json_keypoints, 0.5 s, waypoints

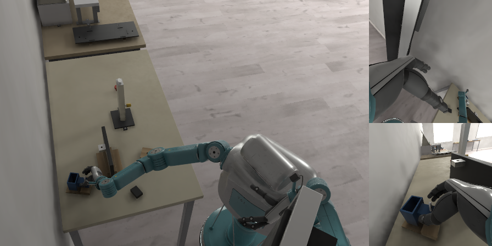R 530 -711 81, 42 -60 -68, -82 -57 0, 53, tips 15 13 124, 21 80 126, 4 81 125. L 390 30 577, 10 -90 -43, -88 -28 38, 96, tips 15 12 123, 21 -106 124, 4 -106 125. Base. Camera 988 137 1596, -54 -36 -76, -63 77 9
{"right": {"points": [479.7, -639.0, 162.8, 559.9, -689.9, 80.9, 500.3, -731.7, 80.9], "thumb": [14.9, 12.9, 124.5], "index": [21.5, 80.2, 125.9], "middle": [4.3, 81.0, 125.4]}, "left": {"points": [378.8, 138.1, 629.0, 339.1, 14.3, 599.7, 441.3, 46.4, 555.1], "thumb": [15.1, 11.9, 123.1], "index": [21.2, -105.6, 124.3], "middle": [4.1, -106.2, 125.3]}, "base": [0.0, 0.0, 0.000]}

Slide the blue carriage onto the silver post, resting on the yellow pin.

{"right": {"points": [486.4, -649.9, 133.5, 559.1, -705.9, 51.7, 515.7, -736.9, 51.6], "thumb": [15.0, 22.2, 124.5], "index": [21.4, 67.6, 125.9], "middle": [4.3, 71.1, 125.3]}, "left": {"points": [378.7, 138.1, 629.1, 339.0, 14.3, 599.8, 441.2, 46.5, 555.2]}, "base": [-0.1, -0.1, 0.000]}
